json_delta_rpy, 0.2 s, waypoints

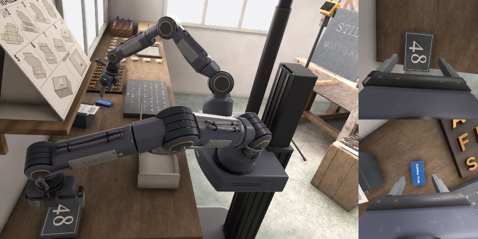R 607 -433 929, 25 -10 -96, -38 -93 0, 71. L 639 338 948, 1 -28 -96, -100 -6 0, 110. Base. Camera 428 881 1584, -16 -84 -52, -99 11 12

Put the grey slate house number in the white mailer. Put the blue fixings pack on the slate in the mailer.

{"right": {"position": {"x": 3.2, "y": 1.8, "z": -38.6}, "rotation": {"roll": 0.0, "pitch": -0.1, "yaw": 0.0}}, "left": {"position": {"x": 1.3, "y": -5.7, "z": -37.7}, "rotation": {"roll": 0.3, "pitch": -0.4, "yaw": -0.5}}, "base": {"forward": 0.1, "left": 0.0, "turn_left": 0.0}}
